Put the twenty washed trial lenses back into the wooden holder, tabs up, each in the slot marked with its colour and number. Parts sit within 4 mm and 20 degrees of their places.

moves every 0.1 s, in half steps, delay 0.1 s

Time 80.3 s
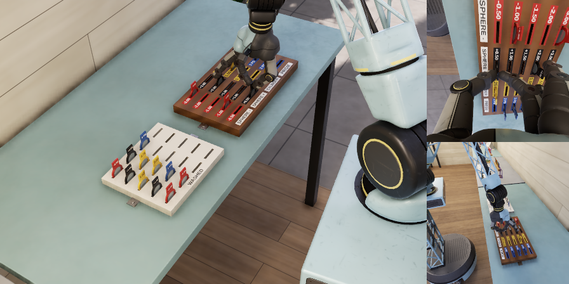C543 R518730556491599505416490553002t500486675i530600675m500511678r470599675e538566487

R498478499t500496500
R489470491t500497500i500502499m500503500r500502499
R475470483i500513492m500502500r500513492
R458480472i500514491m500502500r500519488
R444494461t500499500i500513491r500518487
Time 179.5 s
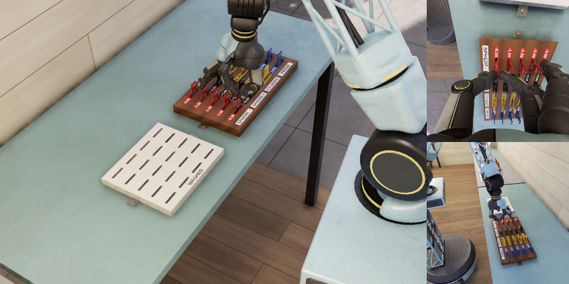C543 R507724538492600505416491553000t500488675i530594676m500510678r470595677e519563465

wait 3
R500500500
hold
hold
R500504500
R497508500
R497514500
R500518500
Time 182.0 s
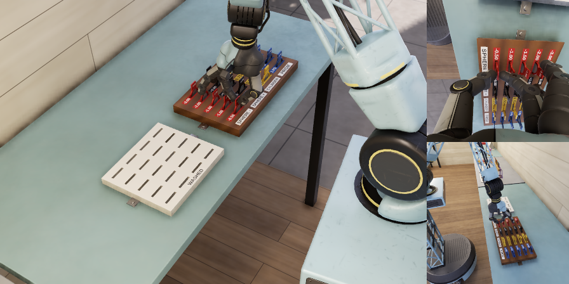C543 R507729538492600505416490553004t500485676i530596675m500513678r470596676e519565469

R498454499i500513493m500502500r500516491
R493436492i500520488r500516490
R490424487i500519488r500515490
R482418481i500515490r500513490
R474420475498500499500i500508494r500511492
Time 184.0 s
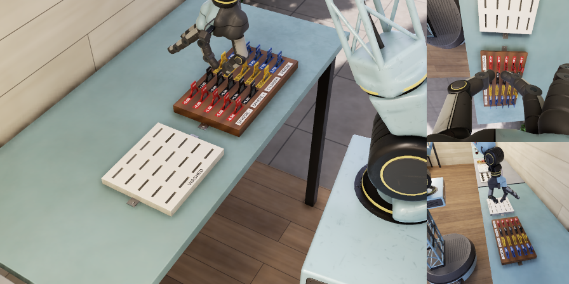C543 R496695528492600505416491553011t500482676i530622659m500516678r470625657e530550441

done
